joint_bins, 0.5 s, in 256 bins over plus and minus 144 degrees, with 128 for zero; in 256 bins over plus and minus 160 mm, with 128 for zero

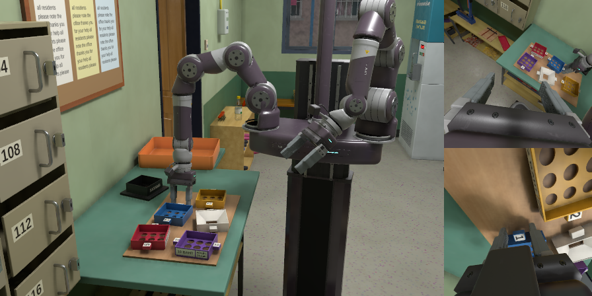R joints 75 31 61 87 93 10 6, 172 -456 835, 18 2 -98, -10 100 0, 47. L joints -17 -10 40 132 -56 -36 -154, 336 -14 1110, 39 -64 -67, -82 -57 8, 94. Torso joints 807. Base. Camera 1483 212 1515, -89 -34 -30, -36 93 0

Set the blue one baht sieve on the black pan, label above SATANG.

128 129 129 126 128 128 128 128 128 128 128 128 128 128 128 255 128 128 128 128
